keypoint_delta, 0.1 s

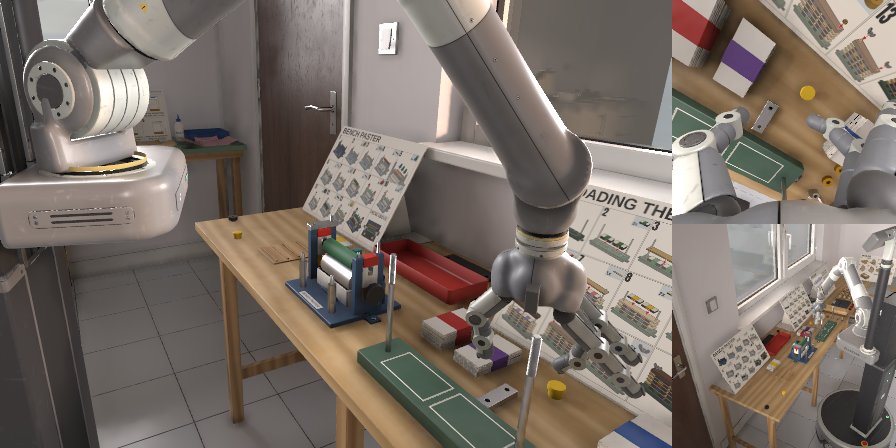R 278 390 583, 11 98 13, 89 -4 -45, 77, tips 0 -60 176, 30 124 157, 0 41 171, -30 124 157. Base. Camera 463, 0 32 95, 100 -2 0

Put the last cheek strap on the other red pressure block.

R493499505516500488471505486t500510500i500501500m500488489r500501500 B500500500
